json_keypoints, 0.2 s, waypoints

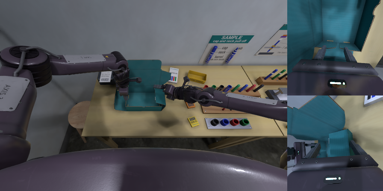R 540 -111 917, 55 57 -61, 0 -72 -69, 99. L 533 109 883, 6 0 -100, -100 1 -6, 60. Base. Head 0 58. Camera 121 -3 1526, 53 0 -85, 0 -100 0
{"right": {"points": [473.4, -179.6, 990.0, 540.1, -67.7, 958.6, 539.5, -154.2, 876.2]}, "left": {"points": [524.7, 109.6, 1002.7, 492.8, 109.6, 880.3, 572.2, 109.1, 885.5]}, "base": [0.0, 0.0, 0.000], "head": [0.001, 1.013]}

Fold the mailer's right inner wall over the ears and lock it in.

{"right": {"points": [472.9, -171.8, 977.5, 542.0, -72.5, 937.5, 541.5, -133.4, 877.3]}, "left": {"points": [522.6, 110.9, 992.6, 488.7, 110.9, 870.6, 569.3, 110.3, 874.9]}, "base": [0.4, -0.2, 0.001], "head": [0.007, 1.011]}
